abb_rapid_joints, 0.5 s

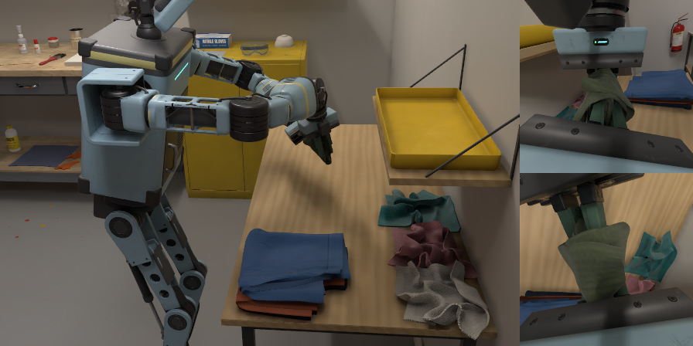R joints 99 13 -93 81 79 -75 -48, 536 2 1017, 23 12 -96, 85 46 26, 18. L joints 71 43 -83 105 -151 0 -173, 513 24 1037, 47 -87 -14, -80 -36 -49, 8. Torso joints 504. Base. Camera 518 -1549 1717, -11 89 -45, 99 10 -4
T_ROB_R: MoveAbsJ [99.3,13.1,-92.7,81.4,78.8,-75.2,-48.3], vmax, fine, tool0;
T_ROB_R: g_MoveTo 17.7;
T_ROB_L: MoveAbsJ [70.9,43.2,-82.8,104.5,-150.6,0.4,-173.5], vmax, fine, tool0;
T_ROB_L: g_MoveTo 7.6;
Set_torso [504.1];
Set_base [0.0,0.0,0.0];

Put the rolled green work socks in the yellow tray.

T_ROB_R: MoveAbsJ [99.3,12.9,-92.8,81.6,78.7,-75.3,-47.7], vmax, fine, tool0;
T_ROB_R: g_MoveTo 7.1;
T_ROB_L: MoveAbsJ [71.0,42.9,-82.9,104.4,-150.7,0.4,-173.6], vmax, fine, tool0;
T_ROB_L: g_MoveTo 4.3;
Set_base [-0.1,-0.1,0.0];
